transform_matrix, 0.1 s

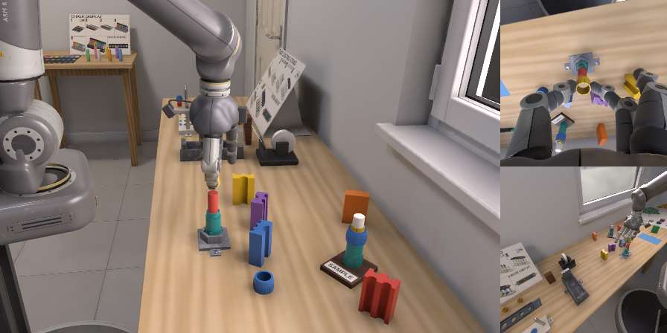R 402 -141 168, -2 3 -100, 46 89 2, 21, tips 0 -24 175, 30 95 176, 0 20 177, -30 95 176. Base. Camera 125 -912 557, 39 82 -41, 91 -42 2
matrix: -0.886 0.463 -0.017 0.402 0.463 0.886 0.027 -0.141 0.027 0.016 -0.999 0.168; gripper: 0.021; thumb: 0.000 -0.024 0.175; index: 0.030 0.095 0.176; middle: 0.000 0.020 0.177; ring: -0.030 0.095 0.176
base: 0.000 0.000 0.000

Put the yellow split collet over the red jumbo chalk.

matrix: -0.886 0.463 -0.017 0.401 0.462 0.886 0.027 -0.142 0.028 0.016 -0.999 0.165; gripper: 0.006; thumb: 0.000 -0.015 0.172; middle: 0.000 0.007 0.172
